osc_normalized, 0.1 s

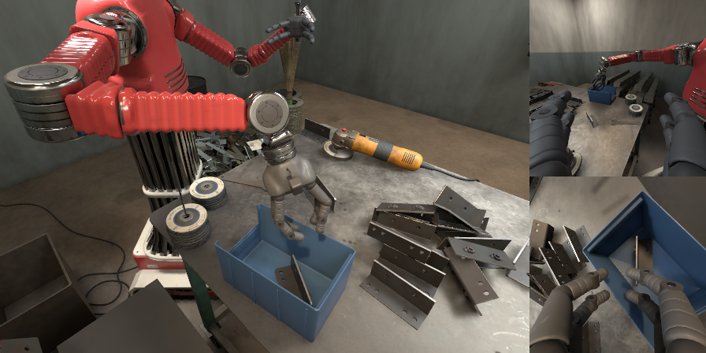R 502 -613 151, 32 -25 -91, -93 -27 -25, 24, tips 19 -20 146, 18 20 146, -18 20 146, -18 -20 146. L 500 50 365, -28 -96 -7, -96 28 -4, 126, tips 18 74 147, 18 -74 147, -18 -74 147, -18 74 147. Camera 443 -1013 575, -4 80 -60, 100 2 -3

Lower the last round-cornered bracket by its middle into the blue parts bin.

[0.043, 0.128, 0.006, -0.002, 0.023, 0.006, 0.62, 0.000, 0.000, 0.000, 0.000, 0.000, 0.000, 0.000, 0.000, 0.000, 0.000, 0.000, 0.000, 0.000, 0.000, 0.000, 0.000, 0.000, 0.000, -1.00, 0.000, 0.000, 0.000, 0.000, 0.000, 0.000, 0.000, 0.000, 0.000, 0.000, 0.000, 0.000]
